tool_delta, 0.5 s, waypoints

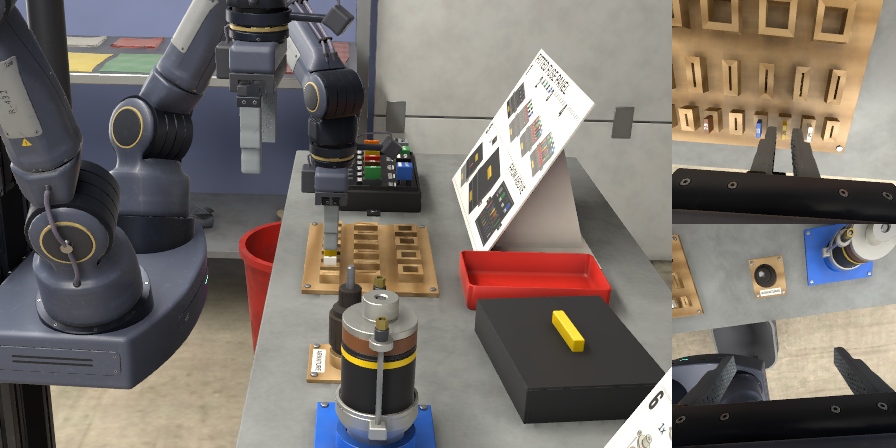R -79 305 1031, 0 100 0, -7 0 -100, 110. L 3 544 1353, 0 100 0, -2 0 -100, 16. Base. Camera 596, 1 36 93, 100 -2 0

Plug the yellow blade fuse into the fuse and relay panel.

R500500500 L500500514500500500500 B500500500
